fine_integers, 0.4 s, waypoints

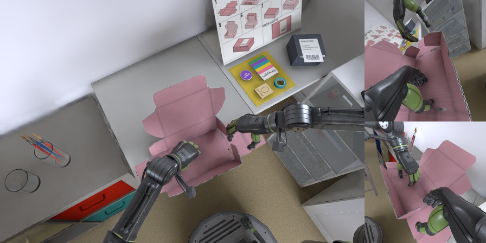R 422 -170 89, -15 22 -96, 84 54 -1, 55, tips 15 12 124, 21 82 125, 4 82 125, -13 82 122, -28 84 109. L 466 13 17, 5 1 -100, -29 96 0, 49, tips 15 -14 124, 21 -79 125, 4 -79 125, -12 -80 121, -28 -82 109. Base. Camera 286 116 903, 34 -17 -92, -49 -87 -2
42169,-16950,8865,-13986,-25399,-1795,5543,1517,1150,12418,2095,8178,12534,414,8208,12512,-1276,8196,12168,-2792,8414,10929,46623,1280,1748,-4489,30606,34,4949,1477,-1439,12420,2075,-7867,12516,413,-7908,12500,-1227,-8015,12127,-2775,-8183,10902,0,0,0

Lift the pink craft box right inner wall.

40031,-20502,7142,-10626,-26502,-5191,5528,1523,1141,12419,2090,8209,12529,416,8215,12507,-1272,8189,12169,-2773,8381,10917,46497,1586,580,-4513,30656,257,5065,1547,-1330,12434,2039,-7895,12582,345,-7907,12493,-1224,-8019,12123,-2796,-8150,10917,13,6,1
